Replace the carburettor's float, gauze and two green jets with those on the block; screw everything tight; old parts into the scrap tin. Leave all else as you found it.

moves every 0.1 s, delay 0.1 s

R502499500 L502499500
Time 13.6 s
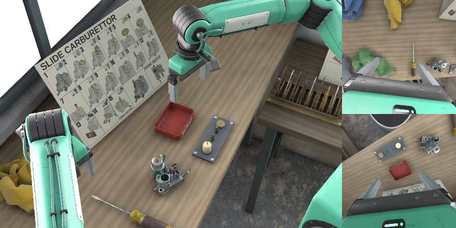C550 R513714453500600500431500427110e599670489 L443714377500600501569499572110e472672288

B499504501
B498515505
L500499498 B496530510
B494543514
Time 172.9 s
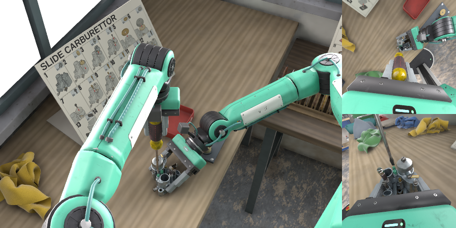C550 R492760409428546448442502582075e617717472 L492702408499600498598500480031e465656320

L500499498500553500500
L500499498500553500500e496512503
L500500499500552500500
L500499499500552500500e497511504
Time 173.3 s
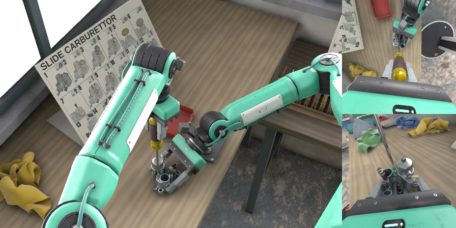C550 R492760409428546448442501582075e617717472 L492702408498600499555500416031e463661321

L500499498500552500500
L500500499500552500500e496511501
L500500499500553500500
L501500499500553500500
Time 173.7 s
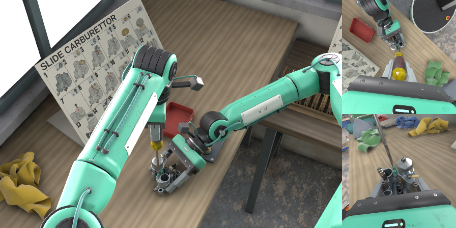C550 R492760409428546448442501582075e617717472 L492702408497600501480500402031e461665322

L501500498500552500500e497511501
L501500498500552500500
L501500499500549500500
L500501499500531500500
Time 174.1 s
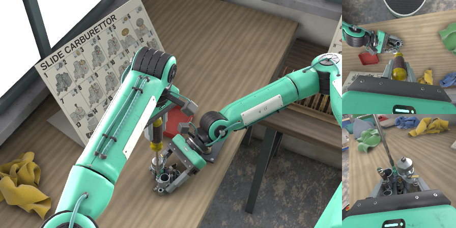C550 R492760409428546448442501582075e617717472 L492703408498600502416500445031e460670322

L500500499500511500500e500501501
L502499499
hold
L502499500
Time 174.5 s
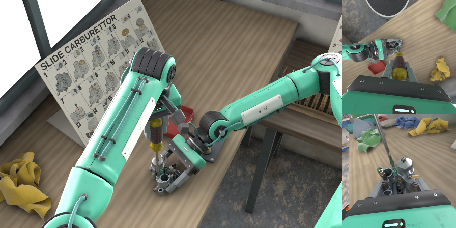C550 R492760409428546448442501582075e617717472 L492703408499600503408500461031e460670322

L502499501
L501500499
L500501498
L499501497
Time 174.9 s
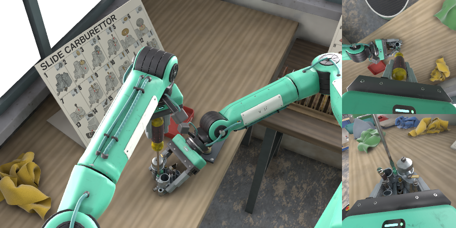C550 R492760409428546448442501582075e617717472 L493704409498600502408499461031e460670323

L500500498501500499500
hold
hold
L500499498501478500500
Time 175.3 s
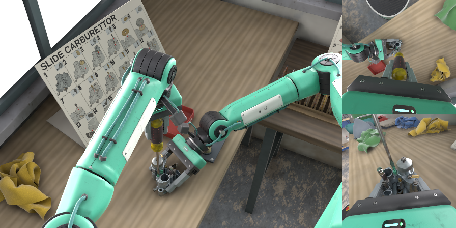C550 R492760409428546448442501582075e617717472 L492704408499600503408500461031e460671323

L499499498501456500500e502493500
L499499498501447500500
L500499498500446500500e503490499
L500499498500446500500
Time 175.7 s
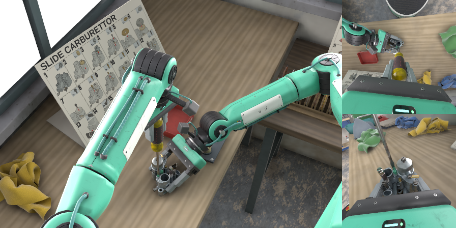C550 R492760409428546448442501582075e617717472 L492704408498600502448500414031e461667322

L501499498500447500500e504490501
L500499498500447500500
L500499498500446500500e505489500
L500499498500446500500
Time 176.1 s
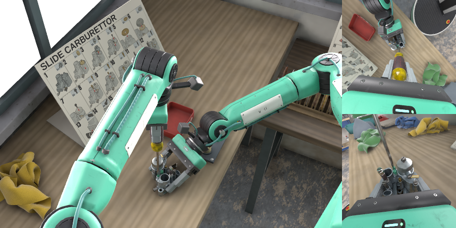C550 R492760409428546448442502582075e617717472 L492704408498600500526500403031e462662321

L501499498500447500500
L500499498500447500500e505489500
L500499498500447500500
L501499498500446500500
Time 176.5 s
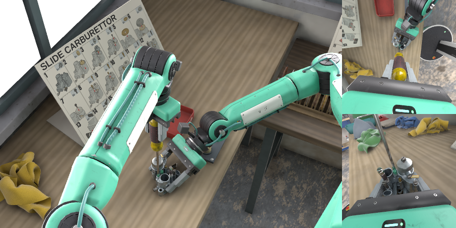C550 R492760409428546448442501582075e616717472 L492704408499600498588500452031e464657320

L501499499500446500500e505490500
L500499499500446500500
L500498498500451500500e506488498
L500496498500473500500
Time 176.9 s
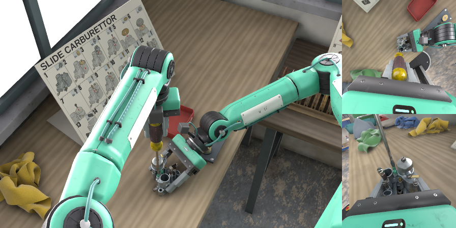C550 R492760409428546448442502582075e617717472 L492704408501600498596500529031e466652319

L500493498500499501500
L500493498500525501500
L500496499500544500500
L500499499500551500500e495513505
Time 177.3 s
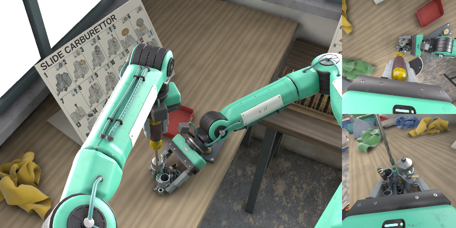C550 R492760409428546448442501582075e616717472 L492702408500600497598500519031e466654320

L500500498500552500500
L500499498500552500500e496511503
L499499498500553500500
L500499499500552500500
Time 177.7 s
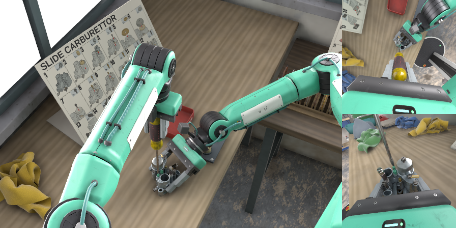C550 R492760409428546448442502582075e617717472 L492702408498600498583500444031e464659321

L501499499500552500500e497510503
L500499498500552500500
L500499498500553500500
L500500499500553500500e496512502
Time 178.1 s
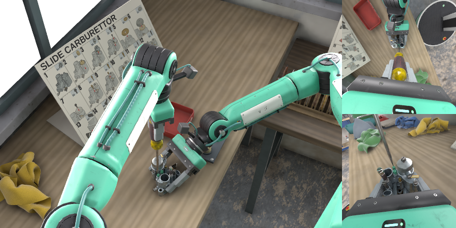C550 R492760409428546448442501582075e617717472 L492702408497600500518500402031e462664322

L500501499500552500500
L501500499500552500500e497511501
L501500499500552500500
L501499499500552500500e497511501
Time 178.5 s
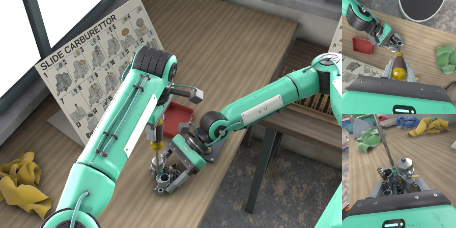C550 R492760409428546448442502582075e617717472 L492703408498600502443500418031e460668322

L501500498500549500500
L500500498500531500500
L500501498
L501500499
